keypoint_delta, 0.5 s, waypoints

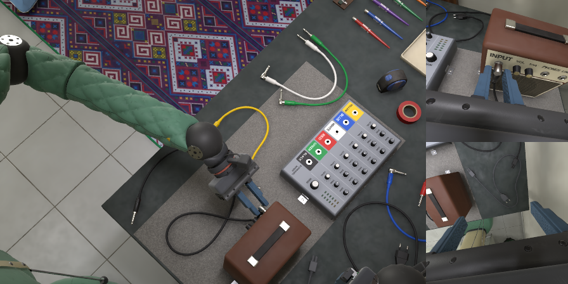R 296 1122 89, 0 100 0, 73 0 -69, 110. L 119 1329 328, 63 50 -59, -68 0 -73, 20. Camera 2224, 1 94 35, 100 -1 0

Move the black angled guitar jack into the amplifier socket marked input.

R500500500500500500500500500 L461473537500500500500500500
